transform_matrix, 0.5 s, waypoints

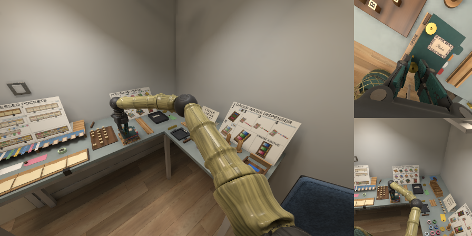R 950 -49 100, 1 1 -100, 37 -93 0, 20. Base. Head -29 30. Camera 129 -45 633, 76 -42 -50, -49 -87 0
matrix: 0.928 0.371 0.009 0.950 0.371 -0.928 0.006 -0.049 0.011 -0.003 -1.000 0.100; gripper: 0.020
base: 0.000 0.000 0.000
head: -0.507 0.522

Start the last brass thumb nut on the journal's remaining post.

matrix: 0.929 0.370 0.011 0.964 0.370 -0.929 0.004 -0.037 0.011 0.000 -1.000 0.079; gripper: 0.015
base: 0.000 0.000 -0.001
